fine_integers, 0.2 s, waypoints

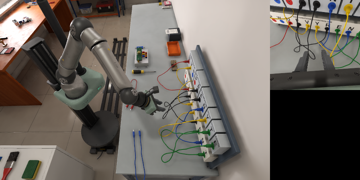R 654 93 1046, 46 50 -74, 74 -67 0, 33. Base. Camera 809 -284 1710, -39 48 -79, 84 53 -10
65393,9314,104578,-24561,-10864,-9551,3284,0,0,0

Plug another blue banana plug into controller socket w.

62800,4712,102734,-23736,-12931,-8243,3284,2,-3,0
